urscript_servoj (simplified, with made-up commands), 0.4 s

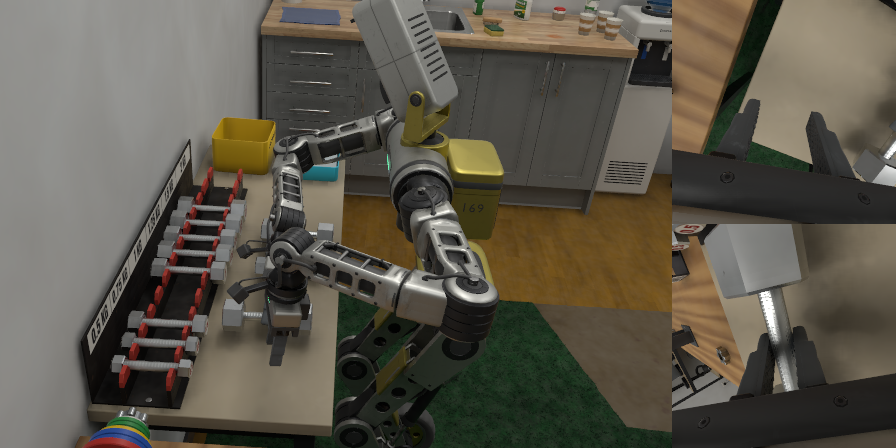R joints 73 -3 -94 93 55 -46 108, 347 245 50, 14 69 -71, -1 -72 -70, 19. L joints 75 101 -70 125 91 -87 37, 315 422 131, 13 3 -99, 21 -98 0, 46. Torso joints 373. Base. Camera 223 1333 942, 0 -86 -52, -100 -3 5
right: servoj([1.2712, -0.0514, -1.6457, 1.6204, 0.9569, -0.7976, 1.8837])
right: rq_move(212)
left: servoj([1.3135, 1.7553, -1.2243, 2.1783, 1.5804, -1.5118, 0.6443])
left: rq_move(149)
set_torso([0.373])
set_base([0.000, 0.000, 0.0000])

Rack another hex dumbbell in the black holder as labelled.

right: servoj([1.3838, 0.0009, -1.5314, 1.7279, 1.0781, -0.8972, 1.8767])
right: rq_move(255)
left: servoj([1.3522, 1.7536, -1.2583, 2.1876, 1.5749, -1.5188, 0.6528])
set_base([0.000, 0.000, 0.0004])
